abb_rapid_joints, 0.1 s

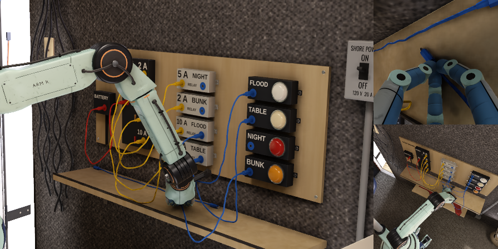R joints 8 58 85 90 47 37, 623 83 19, 42 67 -62, -34 -52 -79, 0, tips 0 -7 149, 8 3 149, -8 3 149. Torso joints 246. Base. Camera -320 -1475 583, 52 84 -18, 85 -52 2
MoveAbsJ [8.4,57.9,84.7,89.8,47.2,37.5], vmax, fine, tool0;
g_MoveTo 0.2;
Set_thumb [0.0,-7.0,149.0];
Set_index [7.8,3.4,149.2];
Set_middle [-8.1,3.4,149.3];
Set_torso [245.6];
Set_base [0.0,0.0,0.0];

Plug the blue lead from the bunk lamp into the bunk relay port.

MoveAbsJ [9.1,54.5,87.4,88.6,47.7,38.5], vmax, fine, tool0;
g_MoveTo 0.0;
Set_thumb [0.0,2.0,144.0];
Set_index [-3.2,-1.6,143.2];
Set_middle [3.9,-1.6,143.3];
Set_base [0.1,0.0,0.0];
